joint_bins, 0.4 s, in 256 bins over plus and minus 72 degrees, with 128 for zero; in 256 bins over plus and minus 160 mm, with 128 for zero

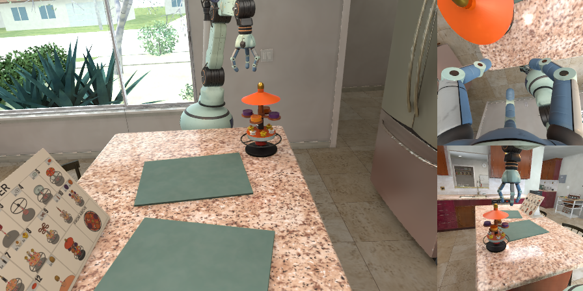R joints 72 10 80 5 88 148, 162 -431 1281, 0 -1 -100, -76 65 0, 74, tips 0 -45 146, 39 22 146, -39 22 147. Torso joints 302. Base. Camera 85 -1934 1590, -4 91 -42, 100 2 -6

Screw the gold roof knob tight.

done
